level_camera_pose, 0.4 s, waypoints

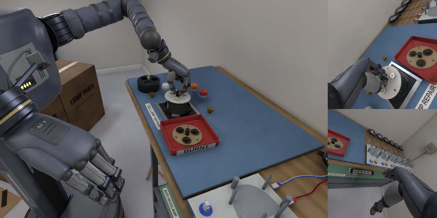R -132 289 195, 0 100 0, 98 0 -18, 96, tips 15 -12 123, 21 106 124, 4 106 125, -13 107 122, -28 104 102. L 59 388 649, 0 100 0, -100 0 5, 6, tips 15 -36 124, 24 -56 125, 5 -59 125, -10 -42 56, -22 -42 51. Base. Camera 497, 1 59 81, 100 -1 0
R467572299500600500598500482096t500500500i500500500m500500500r500500500l500500500 L515597412500600500400500505006t500500500i500500500m500500500r500500500l500500500 B500500500

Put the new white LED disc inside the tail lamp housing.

L515606412500600500400500505000t500485494i498508497m500510495
